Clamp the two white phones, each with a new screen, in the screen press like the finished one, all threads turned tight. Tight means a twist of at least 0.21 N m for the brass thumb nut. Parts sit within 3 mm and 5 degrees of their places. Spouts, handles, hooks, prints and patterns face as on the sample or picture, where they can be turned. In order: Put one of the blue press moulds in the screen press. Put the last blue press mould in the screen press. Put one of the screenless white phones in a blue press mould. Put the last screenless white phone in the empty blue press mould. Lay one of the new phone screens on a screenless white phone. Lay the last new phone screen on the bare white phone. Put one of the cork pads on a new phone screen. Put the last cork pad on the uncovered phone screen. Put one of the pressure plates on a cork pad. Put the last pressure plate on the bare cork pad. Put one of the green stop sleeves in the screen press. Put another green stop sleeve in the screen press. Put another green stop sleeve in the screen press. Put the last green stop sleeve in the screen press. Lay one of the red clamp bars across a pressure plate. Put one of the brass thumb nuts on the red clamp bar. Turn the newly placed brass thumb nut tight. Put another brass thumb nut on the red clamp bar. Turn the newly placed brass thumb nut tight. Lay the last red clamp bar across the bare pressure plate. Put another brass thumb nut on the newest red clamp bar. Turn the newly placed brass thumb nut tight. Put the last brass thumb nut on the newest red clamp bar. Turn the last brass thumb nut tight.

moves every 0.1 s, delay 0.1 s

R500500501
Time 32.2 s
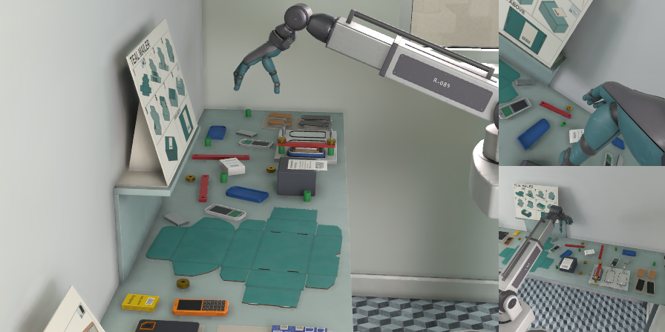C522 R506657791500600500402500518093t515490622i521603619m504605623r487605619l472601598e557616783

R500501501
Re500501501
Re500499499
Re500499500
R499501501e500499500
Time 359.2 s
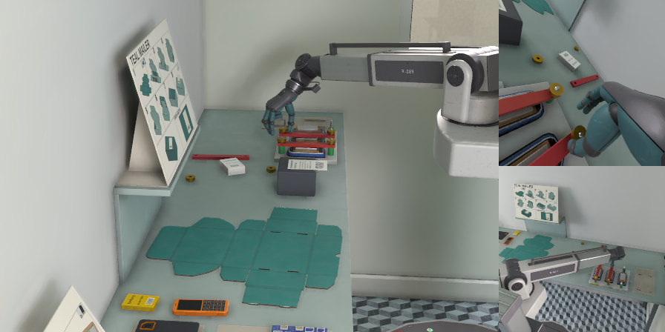C522 R525719883500600500409500458054t513508623i523577623m506577623r491531578l481532570e563665879

R479501511t499509499
R487501520t494509499
R500501523
R512502520t490498500
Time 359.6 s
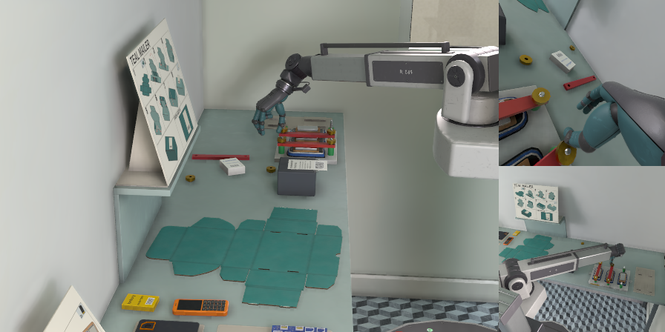C522 R517719885500600499409500458040t524522621i523577623m506577623r491531578l481532570e556665881

R520501509t492493500
R522501498t495489501
R517501486t499489501
R508500478t505491502
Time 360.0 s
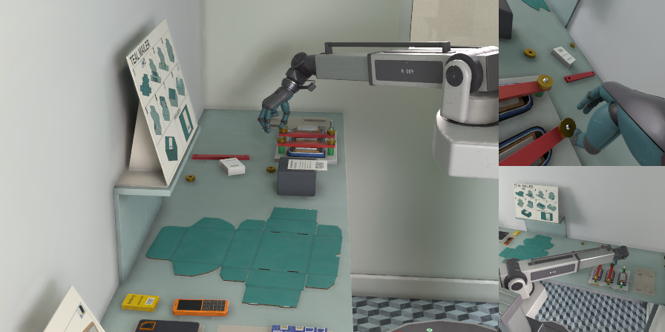C522 R524720890500600500409500458039t508523620i523577623m506577623r491531578l481532570e562666885

R495500476t508496502
R484500481t510501501
R476501492t507507499
R475501504t501509498
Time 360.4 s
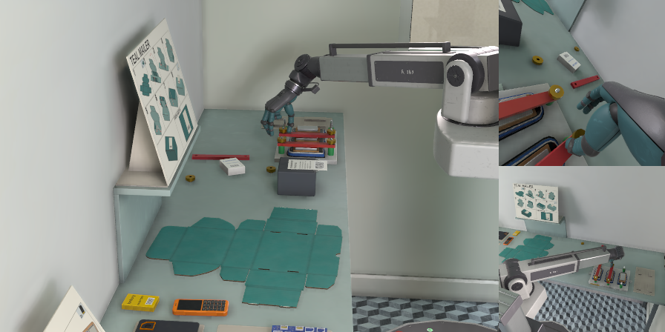C522 R524720882500600500409500458053t517508623i523577623m506577623r491531578l481532570e562665878

R483501516t496509498
R493501523t493506499
R506501522t491501500
R516501515t491496501
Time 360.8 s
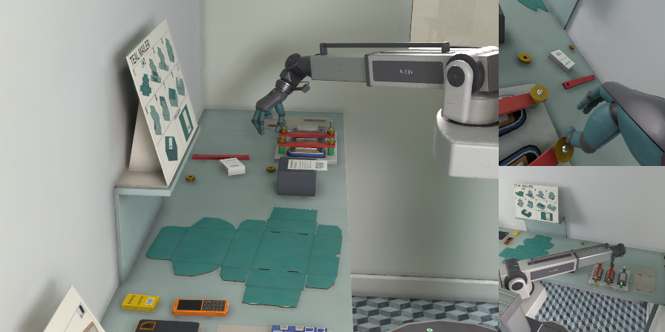C522 R517720886500600499409500458038t521524620i523577623m506577623r491531578l481532570e556666883

R522501503t493493501
R522501493t497490502
R520500493t502490502
R516499497t507494502
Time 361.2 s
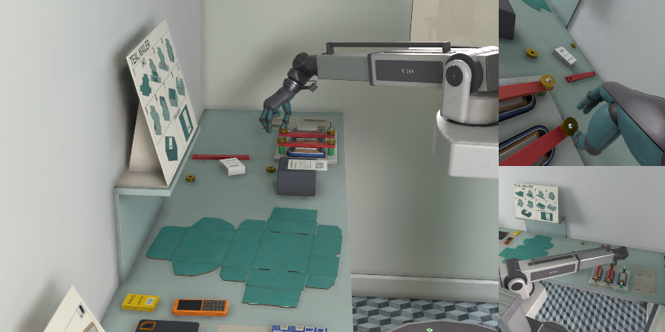C522 R525720889500600500409500458041t507521620i523577623m506577623r491531578l481532570e563666884

R509500500t506498501
Rt503501500
R499500500t502503500
hold
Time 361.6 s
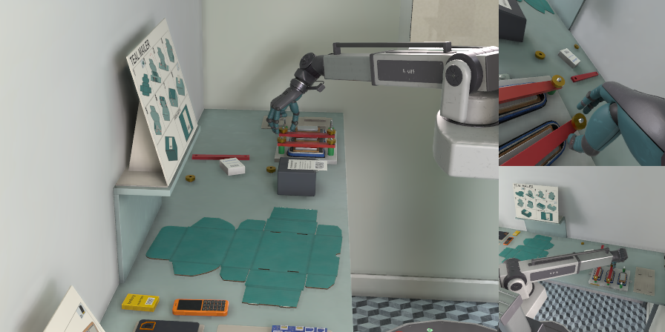C522 R530720888500600499409499458046t514516622i523577623m506577623r491531578l481532570e567666884

R498500500
R493501499
R488501496501500500500
R489500488
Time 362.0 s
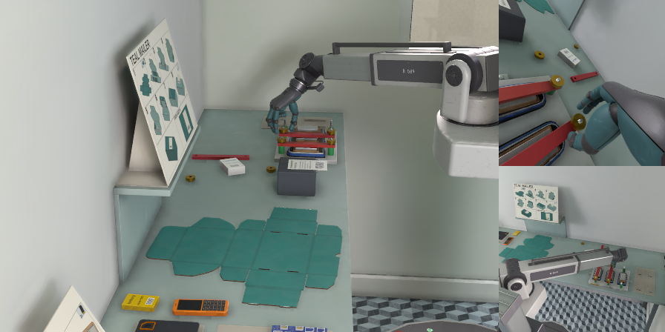C522 R529720888500600499409500458044t515518622i523577623m506577623r491531578l481532570e566666884

R492500481
R488500481
R481500487t501509499
R477500498t499511498
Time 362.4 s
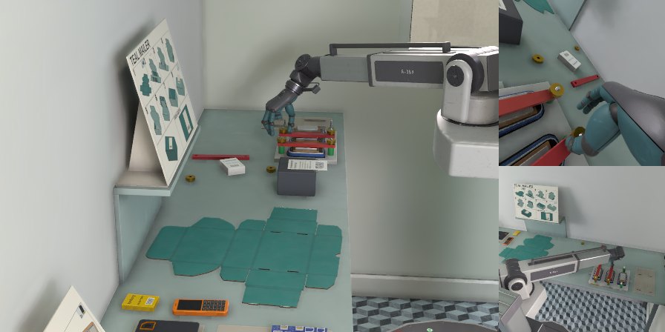C522 R525720883500600500409500458051t517511623i523577623m506577623r491531578l481532570e563665878

R478500509t496511498
R485501520500500500500t494507498
R494501525t495502499
R508500522t499497501
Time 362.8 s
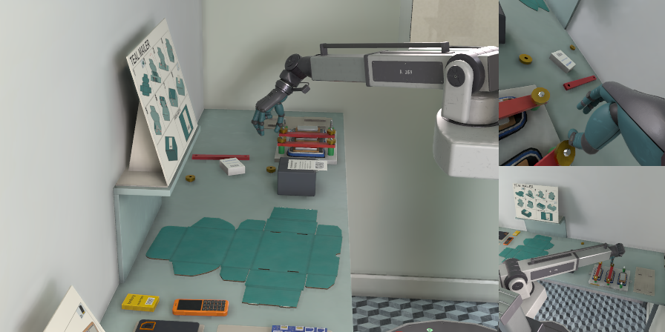C522 R517720885500600500409500458040t516522621i523577623m506577623r491531578l481532570e556666881

R520499514
R526500501t501496501
R524500490t501501500i500499500m500499500
R518499490t501500500i500495500m500496500
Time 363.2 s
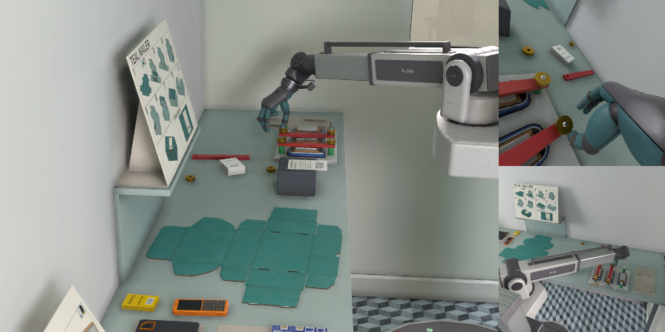C522 R525720890500600500409500458043t514519622i523577623m506577623r491531578l481532570e564666885

R512499496
R505500500i500495500m500496500
Rt500499500i500495500m500496500
Ri500495500m500496500
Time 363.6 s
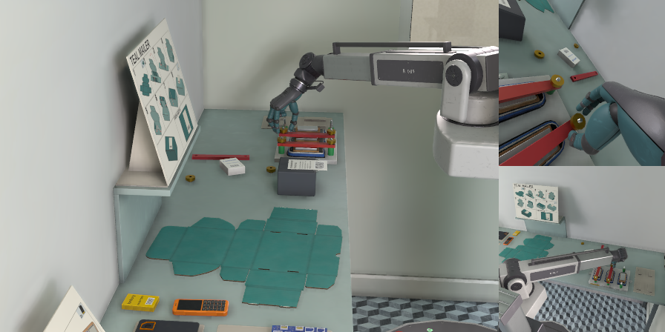C522 R529720889500600500409500458038t515519622i523572623m506573623r491531578l481532570e567665883

Ri500495500m500496500
Ri500495500m500496500
Ri500495500m500496500
Ri500498500m500496500
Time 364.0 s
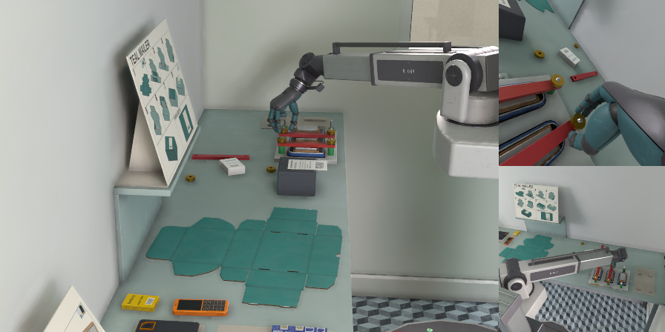C522 R529720889500600500409500458034t515519622i523566623m506568623r491531578l481532570e567665884

R500500500i500500499m500496500
Rt500502500i500499500m500501500
Rt500509499i499494499m500497499r500500498l501500500
Rt501520496i499488498m500492497r500499496l501499497
Rt503528490i498483495m499486494l502499496
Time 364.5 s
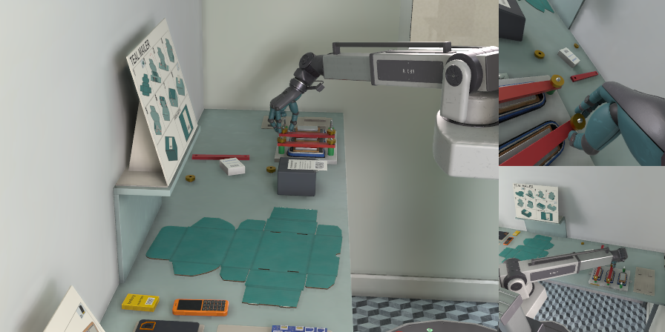C522 R529720889500600500409500458030t515521622i524565623m506566623r491531578l482532570e567665884

R500500500500501500500t503526490i498482495m499485494r500499496
R500500500500514500500t503527489i497480494m499484493r500499496l502500496
R500500500500530499500i496481494r500499496l502500496
R500500499500540499500r500499496
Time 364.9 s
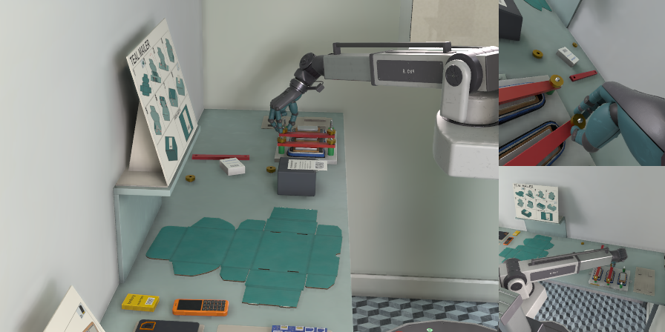C522 R529720889500600500407500465020t515528621i526561623m505564622r491530574l483531566e568665882

R500500500501543500500t505527489i495484494m500484493r500499496l501499496
R500500500501543500500
R500500500501543500500t507526489r500499496l500499496
R500500500501543500500i496482494m500483493r500499496
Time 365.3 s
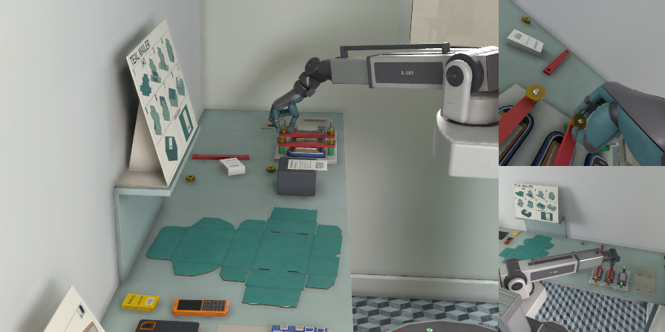C522 R529720888500600499404501529020t513528621i524561622m505564622r492529570l484530560e571665863

R500500500501543500500
R500500501501544499500r500500496l500501499
R500500501501544499500
R500500501501544499500
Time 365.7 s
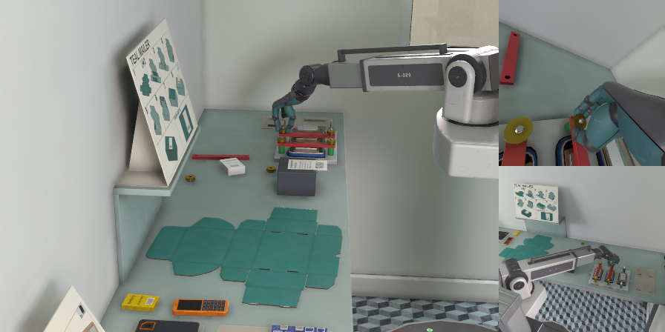C522 R529720888500600499439501579020t511528620i525561623m506565623r492528566l483530557e564665851

R501500501501544499500t512526489m499481491r500500497
R500500500501544499500
R500499500501543499500t516526489m499481492
R502499500501535499500t509525490m500480491
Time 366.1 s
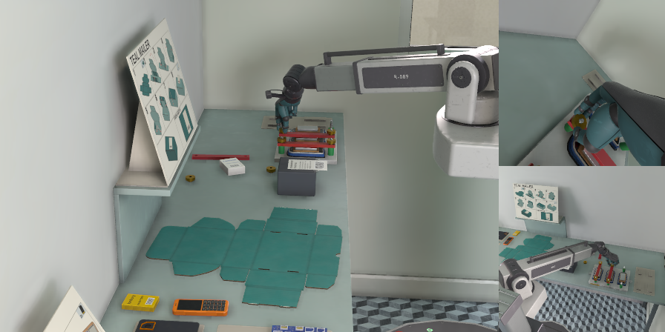C522 R528720889500600500487500599019t513529620i524560622m505566623r492528565l483531557e554665846

R503499500500525499500
R501500499500489500500t504523490i497485495m501478490
Rt499521491i497484494m500475489
hold
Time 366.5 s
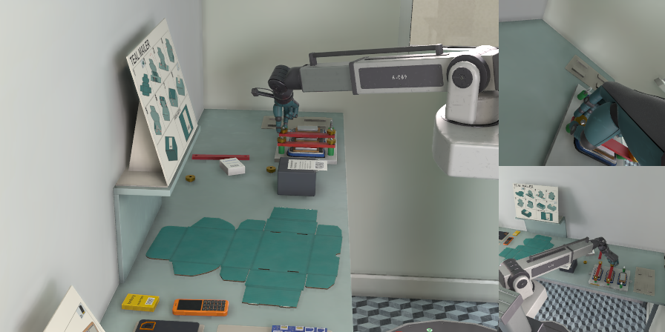C522 R528720890500600500512500599013t522533620i523556621m505566623r492528565l483531557e548665846

R502499499499500499500t495520492m496477490r500501498
hold
R500500499500500500500t494521491i497487495
hold
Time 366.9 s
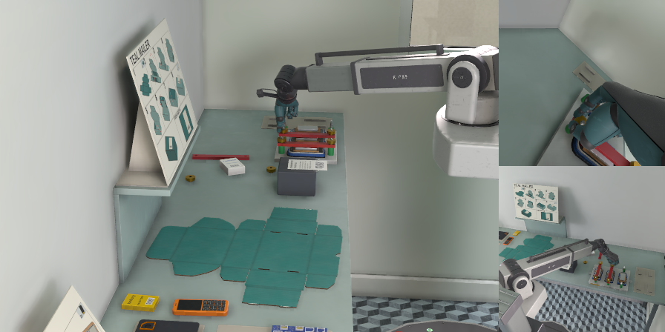C522 R527720890499600500503500600011t522533620i524555621m509564623r492529564l483531557e550665846

Ri498491497m497478489
hold
Rt496519492i498493498m499479490
R504499498t499509497i499498499m504489495r500500499l501500500
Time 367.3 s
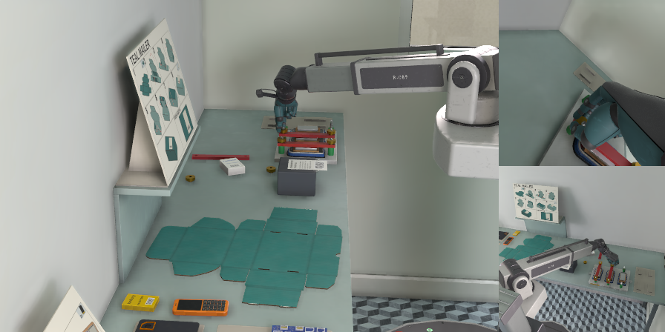C522 R527720890499600501502499600009t519534620i523552620m501564623r492529564l483531557e550665846

R506499497t502500500i501504501m504499500r500500501l501500500
R505499498499501499500t501499500m501500500r499500500l500500501
Rt501498500i500502500m501499499r500500499l500500501
Ri499500500m501499499r500500499
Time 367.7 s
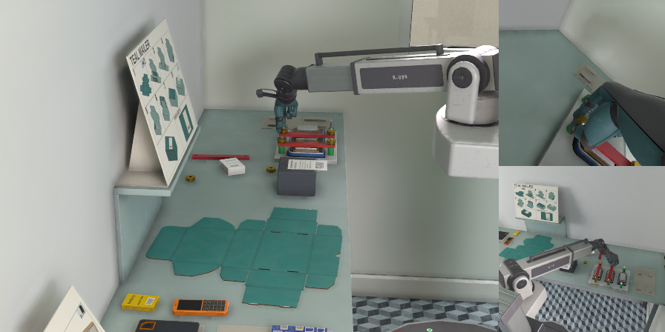C522 R527720889499600500503500600014t521533620i525555621m506567624r492529565l483531557e550665846

Rt499498500i499500500m500500499
Rt498493501i499504501m499503499r500500502l500500502
Rt495488501i500512500m499506498r500500503
Rt495486501i499520500m499510498r499501509l500500508
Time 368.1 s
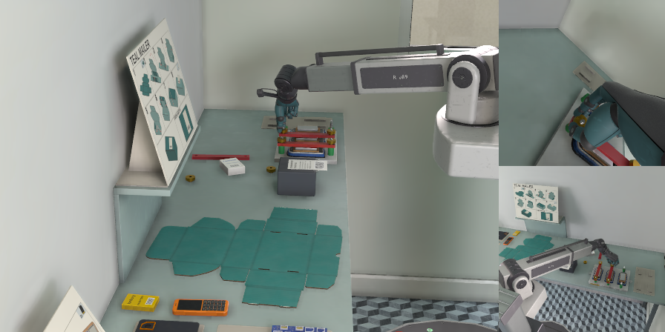C522 R528720889499600500503500600019t521530620i524559622m507569624r492529565l483531557e550665846

Rt496492501i498521499m500506500l500500508
Rt498497501i499509500m500502501l500501509
Rt499501501i500500501r500501503
Rt499502500i501495501r500501503l500502505
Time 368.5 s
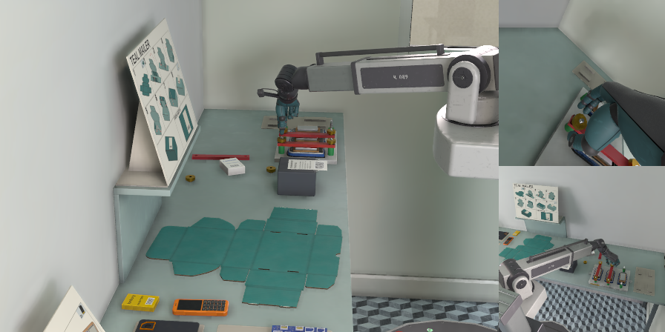C522 R528720889500600500503500600045t516518622i523580622m506577623r492530574l482531565e550665846

Rm500499500r500501503l500501502
Rl500501502
R500499500l500500502
hold
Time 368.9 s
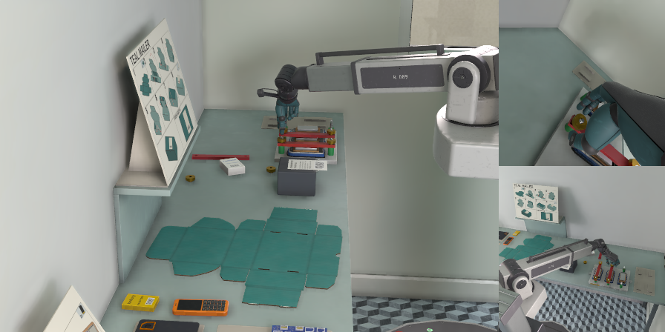C522 R528720889500600500503500600040t515520622i524575623m506575623r492531578l482532569e550665846

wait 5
R500501501
hold
hold
hold
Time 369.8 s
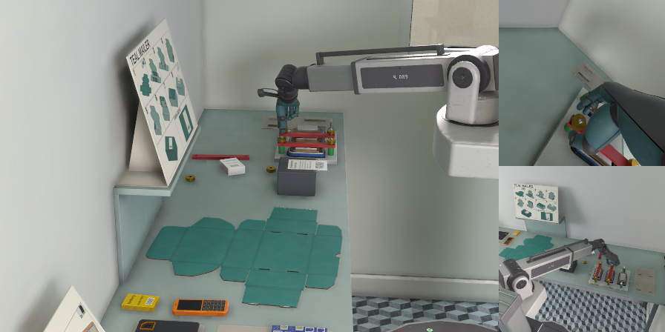C522 R528720889500600500503500600040t515520622i524575623m506575623r492531578l482532570e550665846

R499491500
R497481499t500501500i500497500m500497500
R488474493i500498500m500498500
R476473487t500509498i499494499m500495498r500500498l501500499
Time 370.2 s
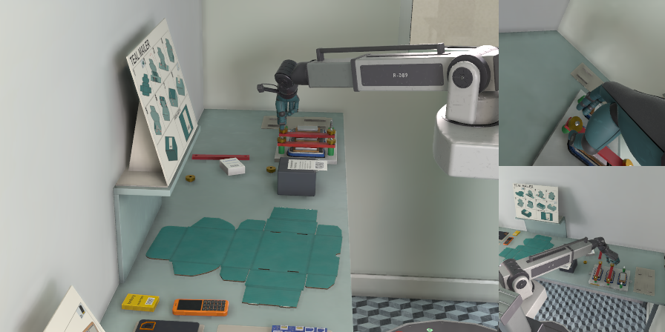C522 R527713888500600500503500600038t515520622i524573623m506573623r492531578l482532570e549659845

R463479480t500501500i500499500m500499500r500500499l500500501
R456488476t500502500i500498500m500498500
R452495473t501509498i500494499m500494499r500499497l500500499
R451498472t500499501i500501500m500501500r499500500l500501501
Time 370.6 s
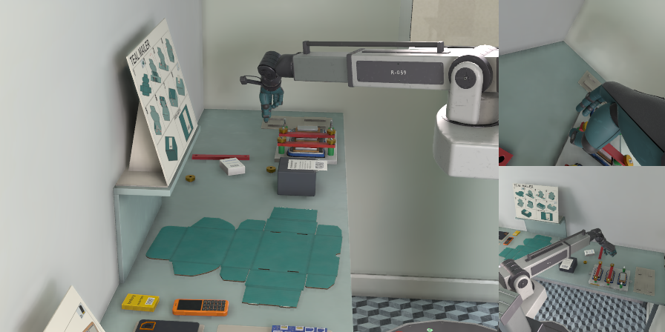C522 R510707879500600500503500600030t515525621i524570623m506570623r492531578l482532570e534654838

R451501472m500502500
R452505473r500500501
R453511474
R455518475500499500500l501500500
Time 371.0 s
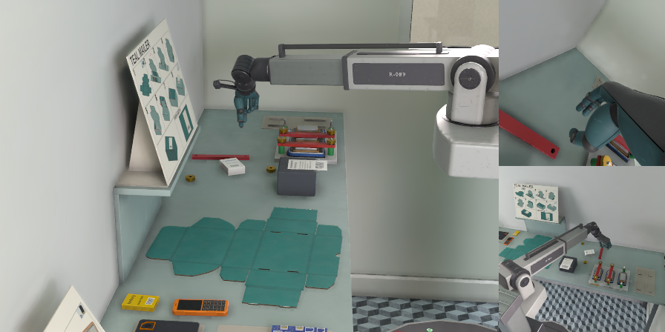C522 R492708869500600500503500600033t515523622i524572623m506572623r491531578l481532571e520655831

R464528480
R474535485
R486531492
R495522497
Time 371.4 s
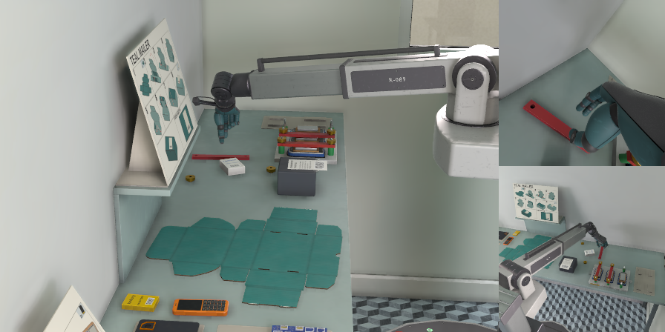C522 R478721861500600500503500600034t515523622i524572623m506572623r491531578l482532570e504667824

R499511500
hold
hold
hold
hold
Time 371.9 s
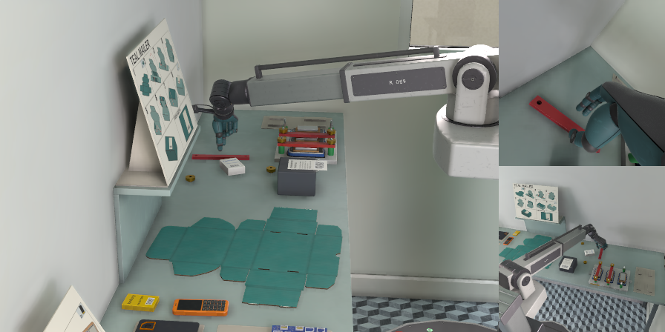C522 R478724861500600500502500600034t515523622i524572623m506572623r491531578l482532570e503670824

R499506500
R499513501
R499518501
R499519501
R499516500
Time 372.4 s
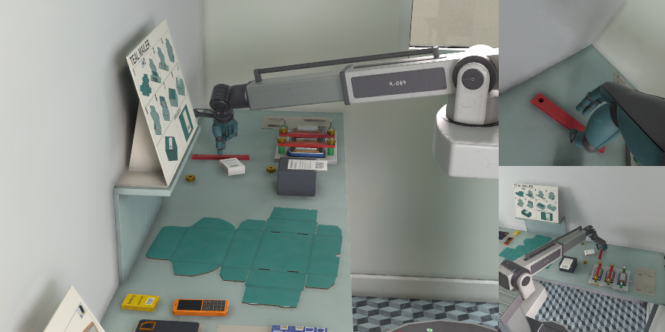C522 R477729861500600500502500600034t515523622i524572623m506572623r491531578l482532570e503675824

R500511500
R500505500
hold
Rt500502500i500498500m500499500
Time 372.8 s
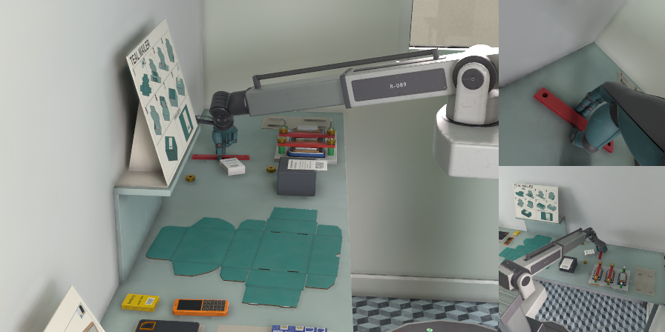C522 R477733861500600500502500600034t515523622i524572623m506572623r491531578l482532570e503677824

Rt500505500i500495500m500496500
hold
Rt500505500i500495500m500496500
Rt500505500i500495500m500496500
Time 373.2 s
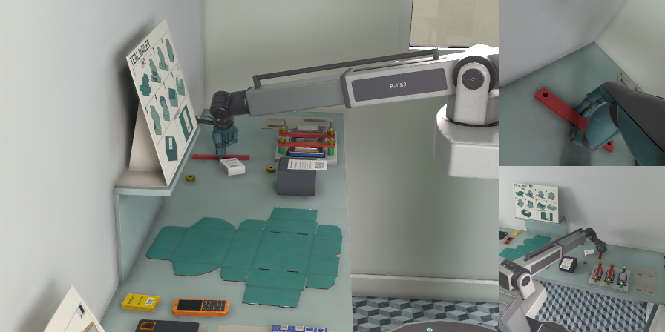C522 R477733861500600500502500600028t515525622i524568623m506568623r491531578l482532570e503677824

Rt500505500i500495500m500496501
Rt500506499i500494499m500496500
Rt500506500i500494499m500495500
Rt500501500i500499500m500494500
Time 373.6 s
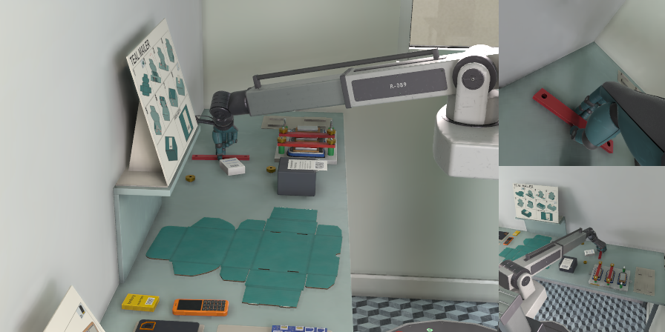C522 R477733861500600500502500600020t515528622i524562623m506563623r491531578l482532570e503677824

Ri500501500m500497500
Rt500508497i499498499m500497498r500500499l501500500
Rt501516495i499494499m500495497r500499496l501499497
Rt502521492i498491498m500492496l502499496
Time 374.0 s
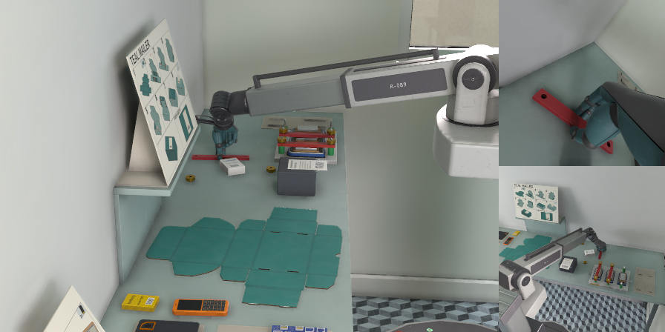C522 R477733861500600500502500600018t515529622i524562623m506562623r491531577l482532570e503677824

Rr500499496
Rt502519493m499491496r500499496l502500496
Ri499491498r500499496l501499496
Rr500499496
R500500500r500499496l501499496
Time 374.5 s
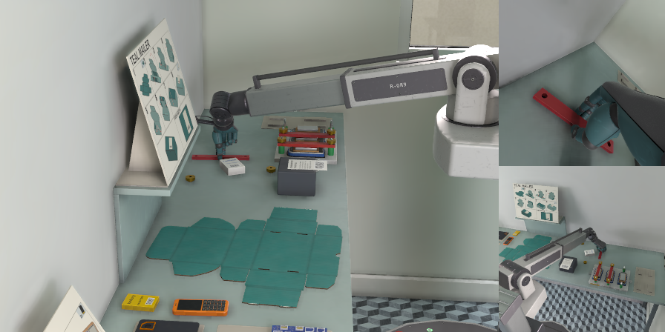C522 R477733861500600500502500600017t515530622i523562623m506562623r492529572l483531563e503678824

R500493500r500499496
R500482501
R502467503500501500500r500499496l500500498
R507457506
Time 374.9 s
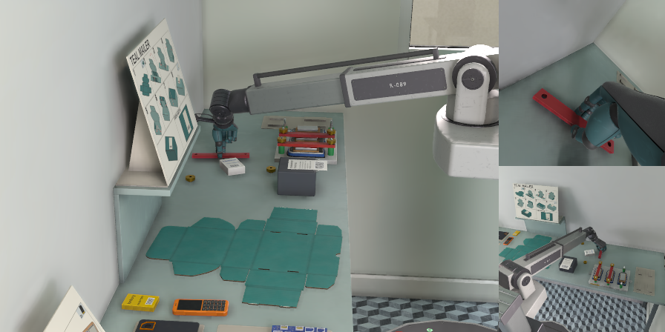C522 R477730861500600500502500600017t515530622i523562623m506562623r492528569l484530560e503675824

R516455512
R526459518r500500497l501501499
R534468524500501500500
R539478528
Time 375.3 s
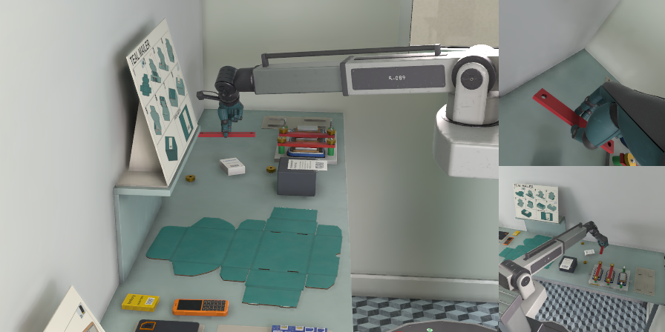C522 R486711867500600500503500600017t515530622i523562623m506562623r492528566l483530558e513657830

R543488531500501499500
R544493532500501500500
R544497532500502500500t501519494r500501498
R545499532
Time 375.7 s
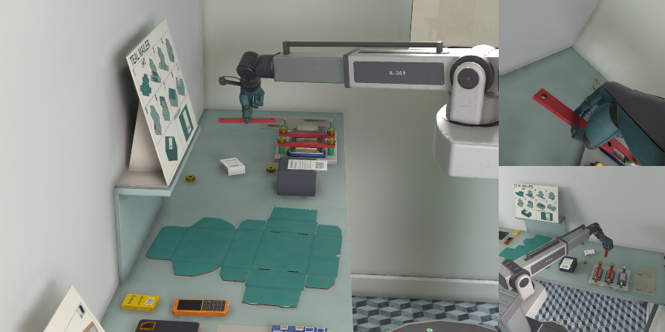C522 R501706878500600500505500600017t515530622i523562623m506562623r492528566l483531557e525654837

R545500531
R545500531501501499500
R544500531
R544500532500502500500
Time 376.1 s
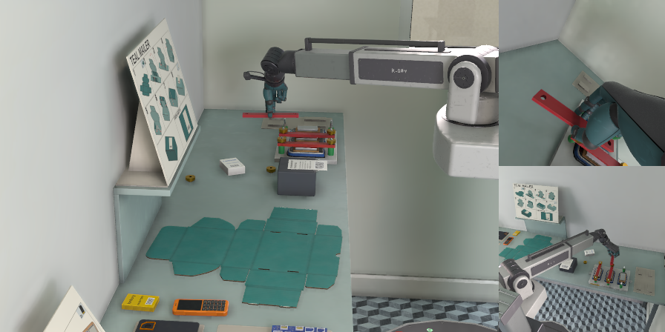C522 R523706892500600500507500600017t514530622i523561623m506562623r493529565l483531557e546653850

R544501532
R544503531
R542507529501501499500
R537510526
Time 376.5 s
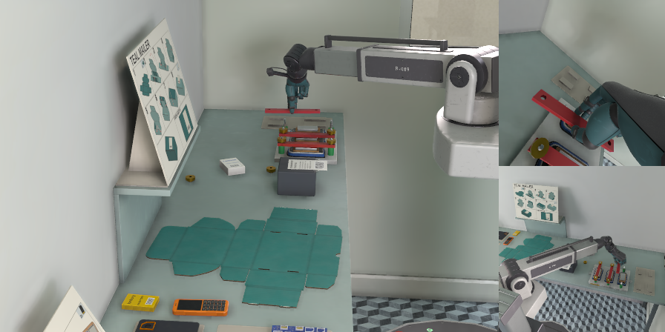C522 R542707905500600499508501600017t514530622i523561623m506562623r493529565l483531557e562654861

R525512518
R513513509
R504508503
Rt503519493i499492498r499500498
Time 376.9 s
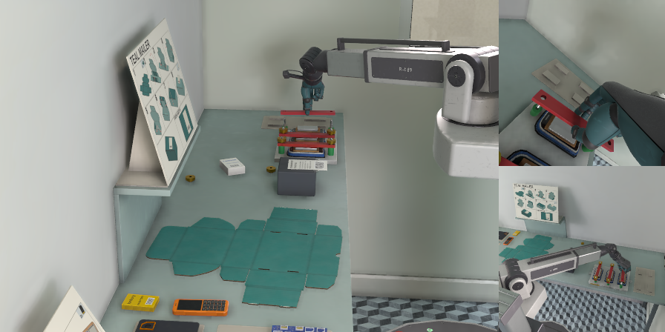C522 R551711911500600500509500600017t514530622i523561623m506562623r493529565l483531557e568658864

R499500500
hold
hold
R499502499500502501500
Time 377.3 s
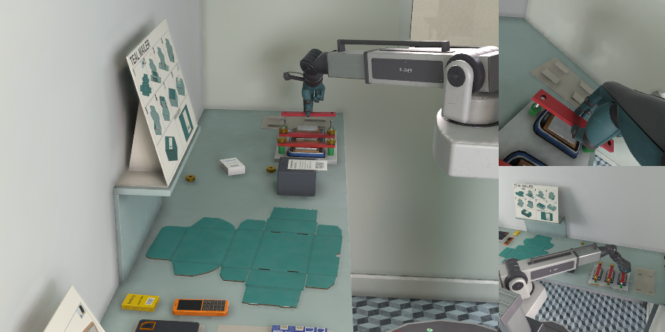C522 R551712912500600500509500600017t515530622i524561623m506562623r492529565l483531557e568659865

R499505499500503501500
R499506499500503501500
R499505500
R499505500
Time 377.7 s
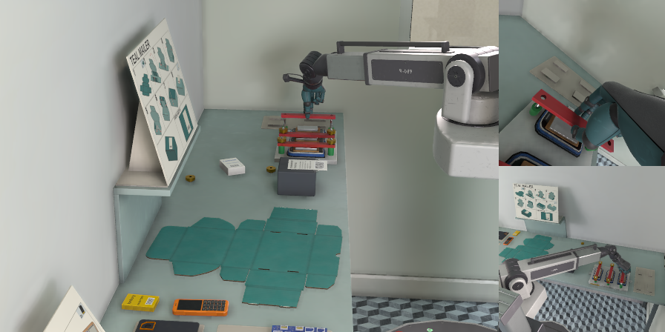C522 R551714911499600500512500599017t515530622i524561623m506562623r492529565l483531557e568660864

R499505500
R500505500
R500503500
hold
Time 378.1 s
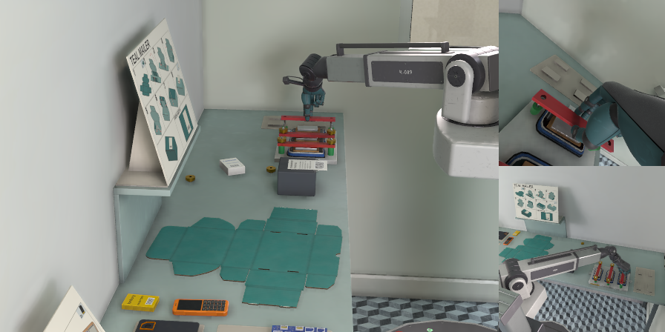C522 R551716912499600500512500599017t515530622i524561623m506562623r492529565l483531557e568662864

hold
R499500500
R499502500
R499505500
R499506500
R499505499
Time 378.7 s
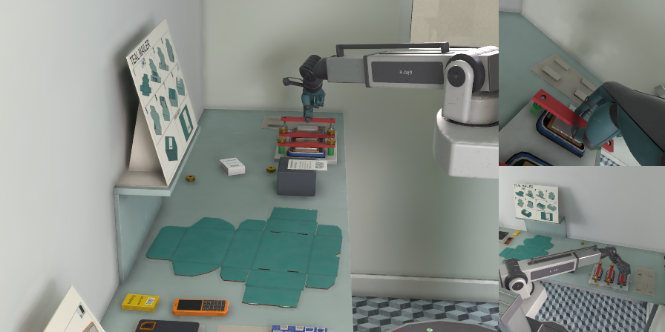C522 R551718912499600500512500599017t515530622i524561623m506562623r492529565l483531557e567664865

R499505499
R499506500
R499506500
R499505500
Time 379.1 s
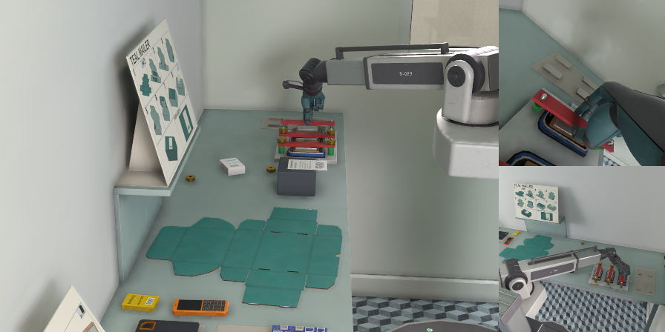C522 R551720911499600500512500599017t515530622i524561623m506562623r492529565l483531557e567665864

R499505500
R500505500t503516495i499494499m500493498l500501500
R500504500t501506498i500498499m500497499r500500499l500501500
Rt500499500i500501500m500501500r500500501l500500501
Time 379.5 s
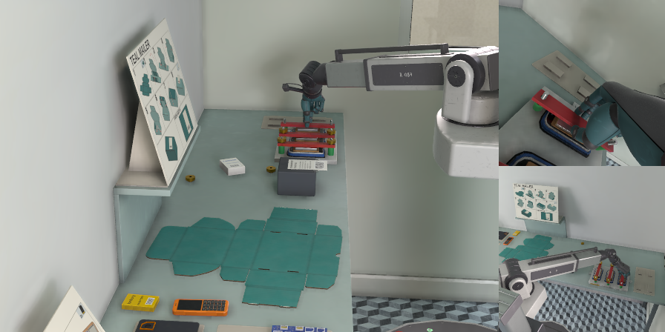C522 R551722912499600500512500599017t515530622i524561623m506562623r492529564l483531557e567668865

Rr500500501l500499501
Rt500499500i500501500m500501500
Ri500501500m500501500r500500499
Rt500498500i500503500m500503500l501500500
Rt500495500i500507500m500506500r500500503l501500502
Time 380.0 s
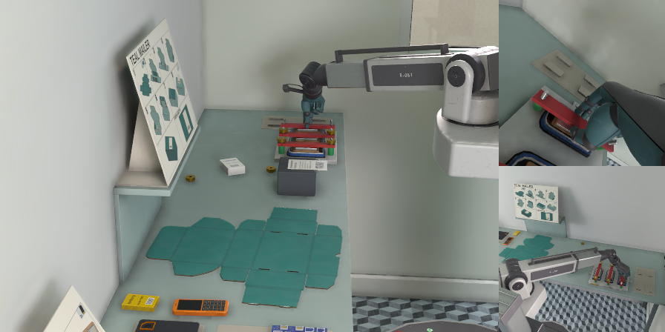C522 R551723912499600500512500599021t515527622i524563623m506564623r492529566l482530557e567668865

Rt500496500r500500505l500500506
Rt500499500r499502509l500500507
Rl499501508
Rr499502505
